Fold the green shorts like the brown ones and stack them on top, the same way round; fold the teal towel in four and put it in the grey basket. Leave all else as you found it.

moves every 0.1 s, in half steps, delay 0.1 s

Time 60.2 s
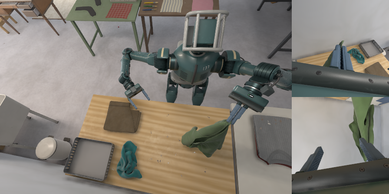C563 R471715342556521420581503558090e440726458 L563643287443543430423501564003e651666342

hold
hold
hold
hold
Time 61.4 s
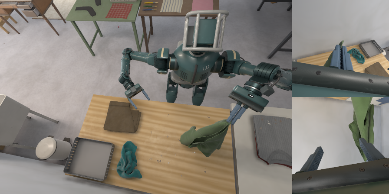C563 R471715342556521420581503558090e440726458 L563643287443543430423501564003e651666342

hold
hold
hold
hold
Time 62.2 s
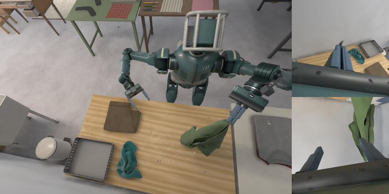C563 R471715342556521420581503558090e440726458 L563643287443543430423501564003e651666342

hold
hold
hold
hold
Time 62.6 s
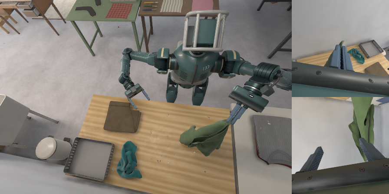C563 R471715342556521420581503558090e440726458 L563643287443543430423501564003e651666342

hold
L500498503500504500500
L500498506500508500500e509502503
L502498510499512501500e511504503
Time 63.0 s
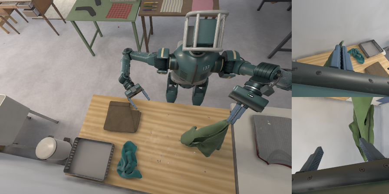C563 R471715342556521420581503558090e440726458 L563643288442543431424501565003e651666342

L502498513499516501500
L502498513500520500500
L503498514500522500500
L502498516499522501500
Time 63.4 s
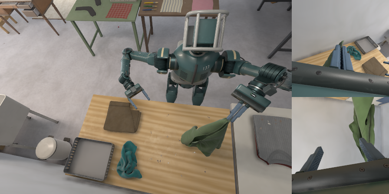C563 R471715342556521420581503558090e440725458 L563643290434543438432501573003e654668342

L502498516500522503500
L503498517501522501500
L503498517500522500500
L503498517500522500500
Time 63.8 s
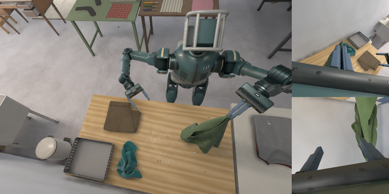C563 R471715342556521420581503558090e440725458 L564643293425543450445500583003e655672341

L503498517500524500500
L503498517499524501500
L502498516500522500500
L503498517500522500500
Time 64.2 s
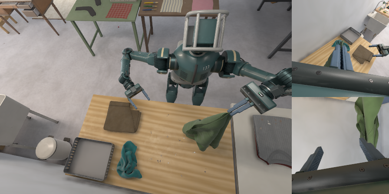C563 R471715342556521420581503558090e440725458 L564643297417543464460500592003e655675339

L503498517500522500500e500506497
L504498516500522503500
L504498518500522503500
L504498518500522500500
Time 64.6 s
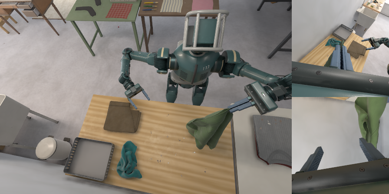C563 R471715342556521420581503558090e440725458 L565642300412542478476500597003e655676338

L504498516500522500500
L503498517500522500500
L503498517500522500500
L504498516500520500500
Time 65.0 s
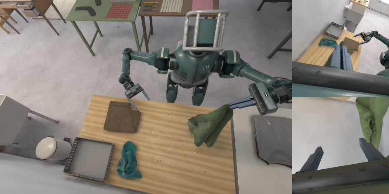C563 R471715342556521420581503558090e440725458 L566642304410542493493500600003e653678336

L506498514500518500500
L503498511499514501500
L501498507500510503500
L501500504501506501500
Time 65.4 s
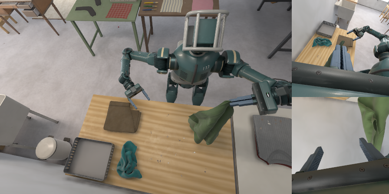C563 R471715342556521420581503558090e440725458 L567642307410542504505500600003e651679335

hold
hold
hold
hold
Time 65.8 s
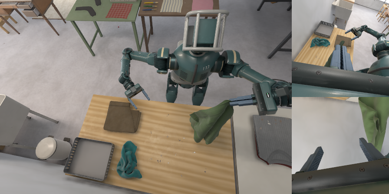C563 R471715342556521420581503558090e440725458 L568642307410542508508500600003e650679334

hold
hold
hold
hold
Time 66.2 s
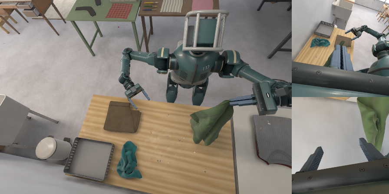C563 R471715342556521420581503558090e440725458 L567642307409542508508500600003e650679334

hold
hold
hold
hold
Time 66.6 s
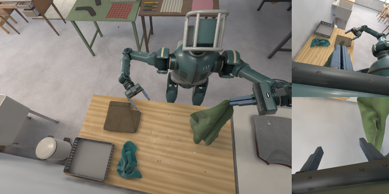C563 R471715342556521420581503558090e440725458 L567642307409542508508500600003e650679334

hold
hold
hold
hold
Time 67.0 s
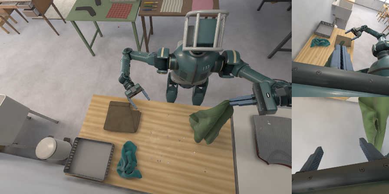C563 R471715342556521420581503558090e440725458 L567642307409542508508500600003e650679334

hold
hold
hold
hold
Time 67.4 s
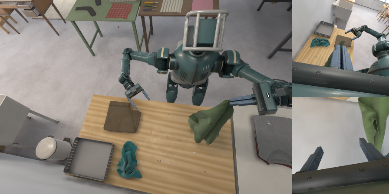C563 R471715342556521420581503558090e440725458 L567642307409542508508500600003e650679334

hold
hold
hold
hold
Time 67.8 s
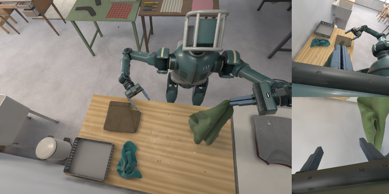C563 R471715342556521420581503558090e440725458 L567642307409542508508500600003e650679334

hold
hold
hold
hold
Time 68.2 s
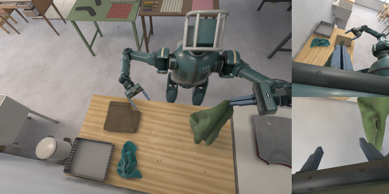C563 R471715342556521420581503558090e440725458 L567642307409542508508500600003e650679334

hold
hold
hold
hold
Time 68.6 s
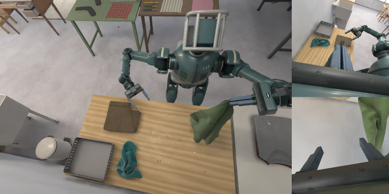C563 R471715342556521420581503558090e440725458 L567642307409542508508500600003e650679334

hold
hold
hold
hold
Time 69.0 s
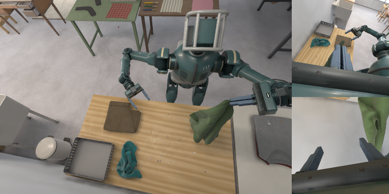C563 R471715342556521420581503558090e440725458 L567642307409542508508500600003e650679334

hold
hold
hold
hold
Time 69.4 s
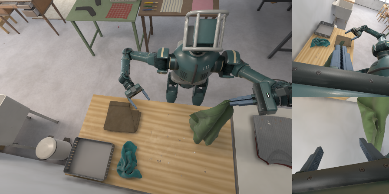C563 R471715342556521420581503558090e440725458 L567642307409542508508500600003e650679334

hold
hold
hold
hold
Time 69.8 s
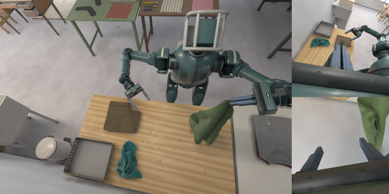C563 R471715342556521420581503558090e440725458 L567642307409542508508500600003e650679334

hold
hold
hold
hold
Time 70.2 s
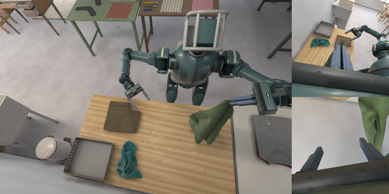C563 R471715342556521420581503558090e440725458 L567642307409542508508500600003e650679334

hold
hold
hold
hold
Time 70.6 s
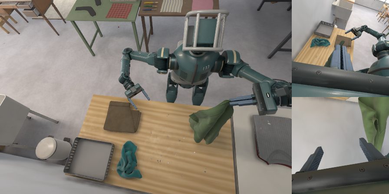C563 R471715342556521420581503558090e440725458 L567642307409542508508500600003e650679334

hold
hold
hold
hold
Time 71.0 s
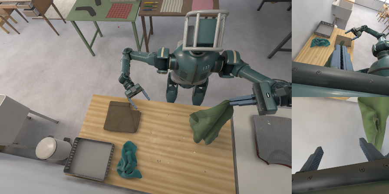C563 R471715342556521420581503558090e440725458 L567642307409542508508500600003e650679334

hold
hold
hold
hold
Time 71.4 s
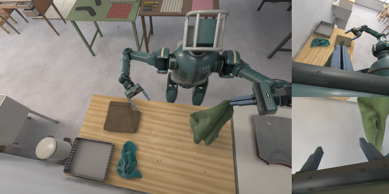C563 R471715342556521420581503558090e440725458 L567642307409542508508500600003e650679334

hold
hold
hold
hold
hold
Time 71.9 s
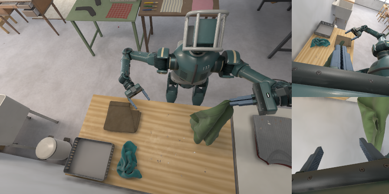C563 R471715342556521420581503558090e440725458 L567642307409542508508500600003e650679334

hold
hold
hold
hold
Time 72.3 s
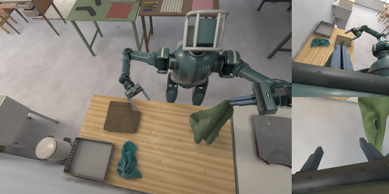C563 R471715342556521420581503558090e440725458 L567642307409542508508500600003e650679334

hold
hold
hold
hold
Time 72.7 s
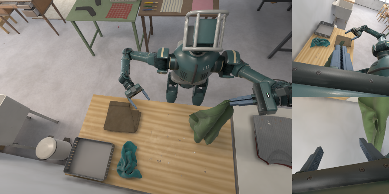C563 R471715342556521420581503558090e440725458 L567642307409542508508500600003e650679334

hold
R511504497497498497500
R524510495497494494496
R540516494494490492500
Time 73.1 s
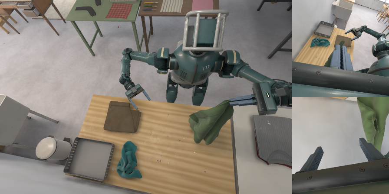C563 R473716341558519421581503559090e440725458 L567642307409542508508500600003e650679334

R548520491491488489494
R558524489490486487500
R564528489490484485496e494528472
R566528489488484483500e494530466
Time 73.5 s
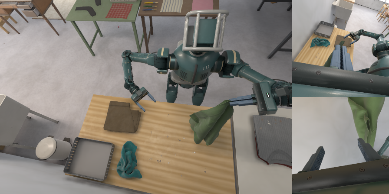C563 R484721339566509426575500567078e439728454 L567642307410542508508500600003e650679334

R564526489489484486497e485512466
R551522494491488489500e476472465
R537518497494490492500e466436464
R531516497496492493500e463420455
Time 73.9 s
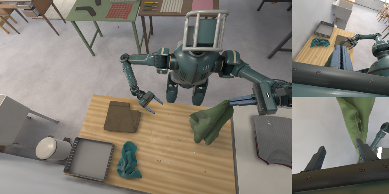C563 R497726337574496433567498574075e436729447 L567642307410542508508500600003e650679334

R530516495496492493496e467424442
R535518493494490492500e471430424
R542518491491490489500
R547520490491490489497
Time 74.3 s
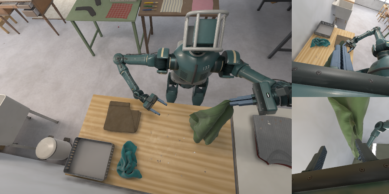C563 R504730335579489439561497579071e428712434 L567642307410542508508500600003e650679334

R552524490490488487500e496466376
R556526488489486486496e509498377 Le503496503
R561528487490486485500e517526388 L500498500e504494504
R561528489490486485497e522550409 Le501494501
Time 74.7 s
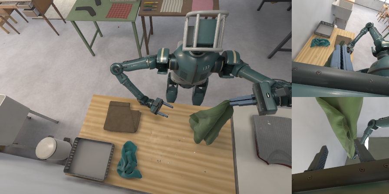C563 R517736332583476449552498585064e427705408 L567642307409542508508500600003e650679335

R555528492490486487500e523564436
R548524494491488489500e524562453
R535518495494490492500e521544464
R524512498497494494500
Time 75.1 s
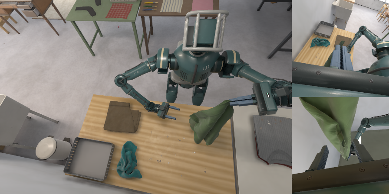C563 R529741330584465459544500590061e432717392 L567642307410542508508500600003e651678335

R511506500
R503502500
R500500500500500500500
hold
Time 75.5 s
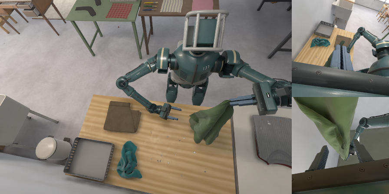C563 R531742330584463461542500591061e434721388 L568642307409542508508500600003e651678335

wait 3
R504492501500502500500e496512516
R507484501500506503497e492524534
R509476503501510504500e492538551
R511472503501514504500e495550559
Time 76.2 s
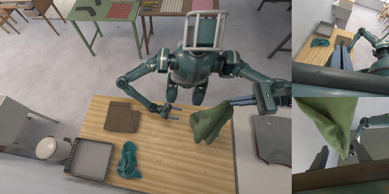C563 R532741330584463459544500590058e433723392 L568642307409542508508500600003e651678335

R516472501501514504500e503560559
R516472498501514504500e511564555
R514472497501516504497e519568552
R520470497501516504500e536586552
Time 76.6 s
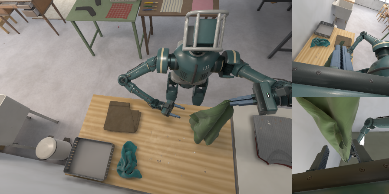C563 R535735330580467450553500585058e434736404 L568642307409542508508500600003e651678335

R523468494503520506500e560606553
R521470487503522506500
R525474483501516504500
R532478478501508501496
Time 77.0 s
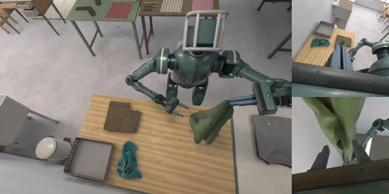C563 R539728329573471438565500576055e445756414 L568642307410542508508500600003e651678335

R534482471501504501500e548538463
R531486469e532520453
R529490470e525512454
R524494473e521508462
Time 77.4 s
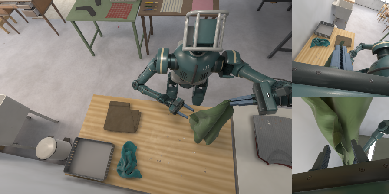C563 R546724323571473435567501574051e456765407 L568642307410542508508500600003e651678335

R518498479e515504470
R513500487e510502482
R506500494e504500493
Re500500497
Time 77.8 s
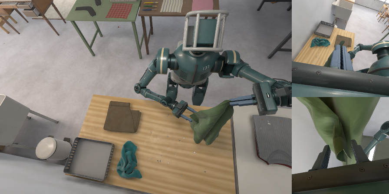C563 R551723318571473435567500574051e459767400 L568642307409542508508500600003e651678335

hold
hold
R500498500500500500460
R500500500500500500460
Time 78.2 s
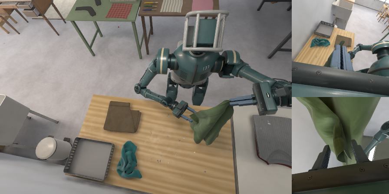C563 R551723318571473435567500574051e459767400 L568642307409542508508500600003e651678335

R500500500500500500460
R500500500500500500463
hold
hold
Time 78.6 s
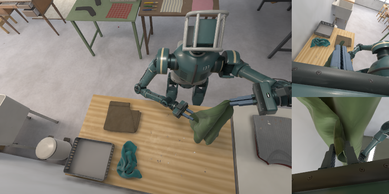C563 R551723318571473435567500574019e459767400 L568642307409542508508500600003e651678335

hold
hold
hold
hold
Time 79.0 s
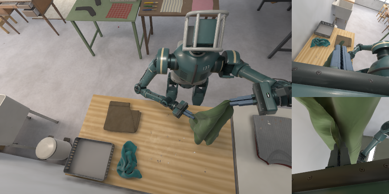C563 R551723318571473435567500574003e459767400 L568642307409542508508500600003e651678335

hold
hold
hold
hold
